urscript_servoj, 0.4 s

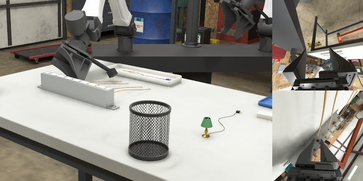R joints -24 40 103 -31 80 54, 629 -486 30, 90 -22 -37, 43 44 79, 22. L joints 37 -8 118 43 61 -32, 270 68 109, 4 -62 -78, 97 21 -13, 75. Camera 1857 -494 389, -95 13 -30, 13 99 3
servoj([-0.4245, 0.7025, 1.7950, -0.5463, 1.3986, 0.9422]) # right
rq_move(182) # right
servoj([0.6376, -0.1432, 2.0583, 0.7527, 1.0707, -0.5504]) # left
rq_move(0) # left

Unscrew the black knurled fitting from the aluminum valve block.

servoj([-0.4137, 0.7194, 1.7822, -0.5519, 1.4089, 0.9450]) # right
